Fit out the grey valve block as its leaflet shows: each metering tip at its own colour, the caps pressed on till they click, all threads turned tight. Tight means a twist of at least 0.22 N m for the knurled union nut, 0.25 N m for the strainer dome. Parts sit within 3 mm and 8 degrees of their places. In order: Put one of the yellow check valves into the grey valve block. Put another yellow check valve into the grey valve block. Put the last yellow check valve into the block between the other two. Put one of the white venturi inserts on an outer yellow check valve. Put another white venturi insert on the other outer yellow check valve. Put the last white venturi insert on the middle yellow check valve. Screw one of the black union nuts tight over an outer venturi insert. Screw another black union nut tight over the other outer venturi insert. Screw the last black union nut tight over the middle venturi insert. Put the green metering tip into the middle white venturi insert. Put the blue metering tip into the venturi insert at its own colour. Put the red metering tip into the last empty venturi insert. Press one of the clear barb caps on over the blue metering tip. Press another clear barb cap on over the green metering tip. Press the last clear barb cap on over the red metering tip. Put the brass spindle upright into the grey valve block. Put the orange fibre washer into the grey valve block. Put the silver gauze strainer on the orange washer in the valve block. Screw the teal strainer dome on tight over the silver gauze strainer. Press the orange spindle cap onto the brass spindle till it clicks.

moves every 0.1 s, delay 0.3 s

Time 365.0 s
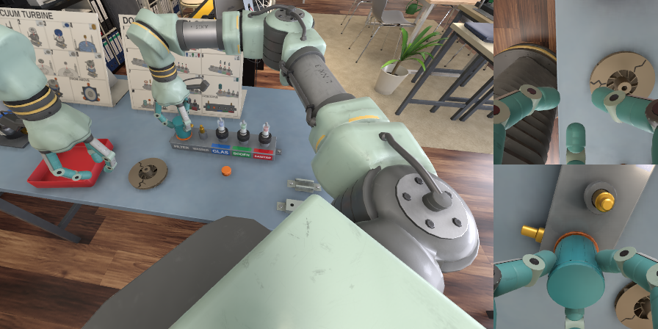C552 R449603367500600500456500410038t500473646i523513646m476513646e520542357 L417589315500600500461501592032t500524646i520488646m479488646e389523250 E459552

R500497498500579500500
R500497498500559500500
R500497498500535500500i475487487m527486486
hold
hold
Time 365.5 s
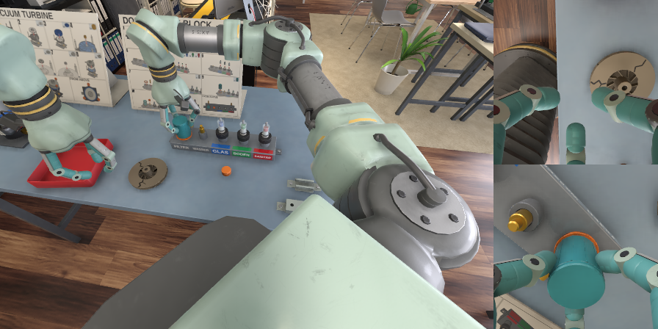C552 R449603367500600500400500499038t500474645i523514646m475513646e519547358 L417589315500600500461501592032t500524646i520488646m479488646e389523251 E459552

hold
hold
R500497498500498500500t500515494i480491491m520489490
R500497498500494500500t500505499i493497498m507496498
R500497498500484500500t500499500i501500500m499500500
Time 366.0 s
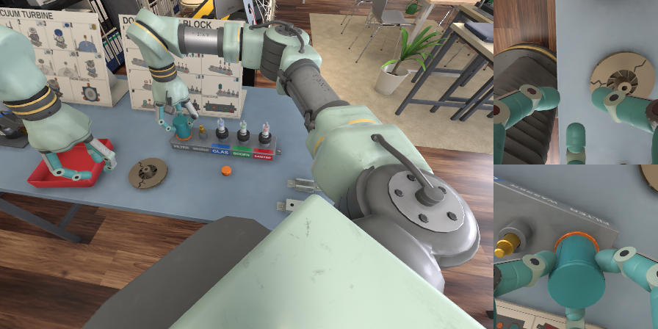C552 R449603367500600500404500529038t500474645i524513646m476513646e519548358 L417589315500600500461501592032t500524646i520488646m479488646e389523251 E459552

R500498498500471500500t500498500i502501500m499501500
R500498498500454500500t500497500i503501500m498502500
R500498498500441500500t500497500i503501500m498502500
R500498498500432500500
R501499498500427500500t500498500i502501500m499502500
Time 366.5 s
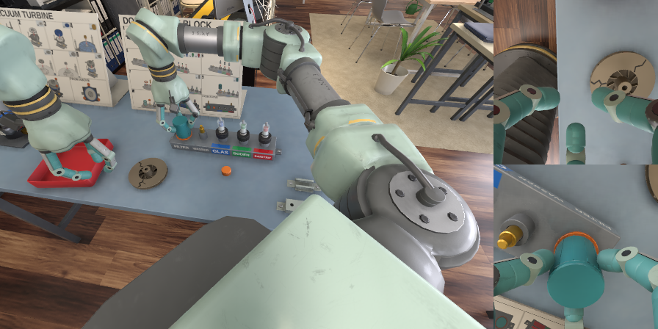C552 R449603367500600500401500511043t500471646i525515646m473514647e519548358 L417589315500600500461500592032t500524646i520488646m479488646e389523251 E459552

R501499499500425500500t500498500i502501500m499502500
R501499498500425500500t500498500
R501499498500425500500
R500498498500425501500
R500498499500425500500t500499501
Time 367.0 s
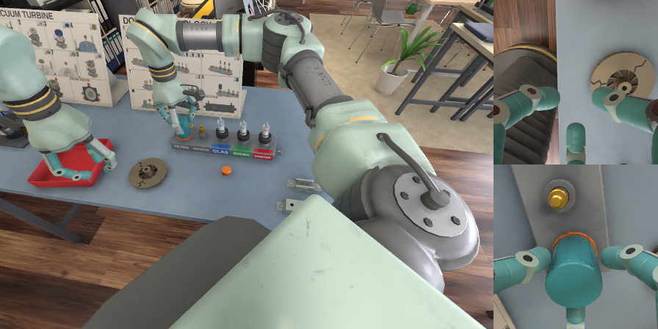C552 R449603367500600500431500427050t500467646i529516646m471517647e519543358 L417589315500600500461501592032t500524646i520488646m479488646e389523251 E459552

R500498499500425500500
R500498499500425500500i501501500
R500498498500425500500
R500498498500425501500
R500499498500425501500
